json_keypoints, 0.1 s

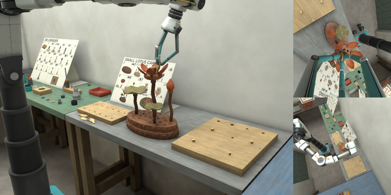R 535 -366 322, -19 29 -94, -54 77 34, 1, tips 0 -13 198, 4 1 199, -4 1 200. Base. Camera -303 -1208 543, 63 71 -31, 74 -68 -4
{"arm": {"points": [557.3, -400.0, 435.2, 540.7, -373.7, 318.9, 529.4, -357.5, 326.0], "thumb": [0.0, -12.8, 198.0], "index": [4.1, 1.3, 199.4], "middle": [-3.5, 1.2, 199.7]}, "base": [0.0, 0.0, 0.000]}

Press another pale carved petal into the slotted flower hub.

{"arm": {"points": [557.6, -404.3, 437.4, 542.7, -380.9, 319.6, 526.1, -356.6, 330.8], "thumb": [0.0, -1.7, 194.4], "index": [-14.2, -8.3, 190.1], "middle": [15.5, -9.2, 190.2]}, "base": [0.1, 0.0, 0.000]}
